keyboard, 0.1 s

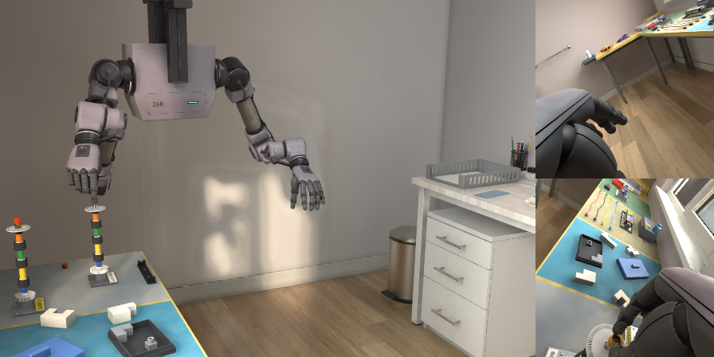R -450 389 1475, 0 100 2, 10 2 -100, 3, tips 15 34 124, 22 59 125, 5 44 68, -12 41 61, -27 38 55. L 106 518 1854, -7 96 -26, -38 22 90, 96, tips 15 12 123, 26 -105 124, 5 -106 125, -16 -106 122, -40 -102 103. Base. Camera 1379, 0 22 97, 100 0 0

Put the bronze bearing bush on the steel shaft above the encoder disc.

R> f3 x3
